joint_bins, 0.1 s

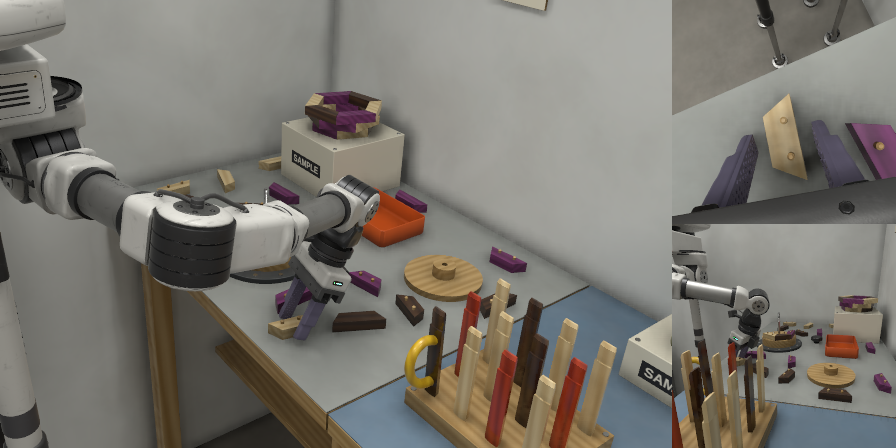R joints 87 94 -102 112 -76 98 -145, 535 -222 880, -42 8 -90, 18 98 0, 50. Torso joints 666. Base. Camera -29 -1026 1587, 55 69 -47, 80 -60 5

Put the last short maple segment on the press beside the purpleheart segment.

128 128 128 128 128 128 128 24 128 128 128 128
